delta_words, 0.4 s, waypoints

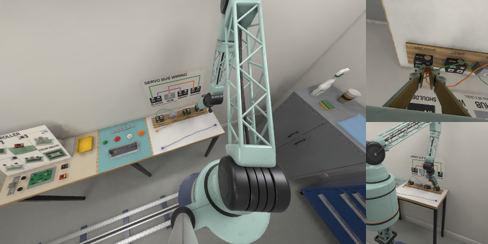R 145 874 725, -17 84 52, -95 0 -32, 15. Base. Head -17 58. Camera 968, 0 85 53, 100 0 0

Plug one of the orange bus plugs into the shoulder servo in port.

R down 10 tipright 1 close 15 B500500500
